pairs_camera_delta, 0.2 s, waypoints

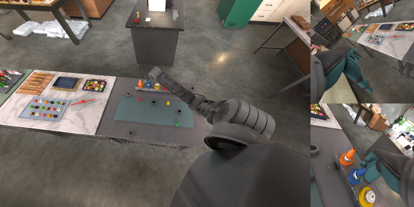R -59 -189 922, 0 47 88, -46 -78 42, 17, tips 15 28 124, 24 61 125, 6 60 125, -10 43 56. L -487 285 280, 0 47 88, 86 44 -24, 96, tips 15 12 123, 21 -106 124, 4 -106 125, -13 -107 122. Base. Head -60 62. Camera 818, 0 -47 -88

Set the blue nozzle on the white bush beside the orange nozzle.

R: position x=+0 y=+1 z=+0 rotation rx=-0.1 ry=+0.0 rz=+0.0 grip=+2 thumb thumb_x=+0 thumb_y=-2 thumb_z=+0 index index_x=-1 index_y=+2 index_z=+0 middle middle_x=+0 middle_y=+2 middle_z=+0 ring ring_x=+0 ring_y=-1 ring_z=+0 | L: position x=+0 y=+0 z=+0 | base forward=+0 left=+0 turn_left=+0.0 | head pan=+0.1 tilt=+0.0
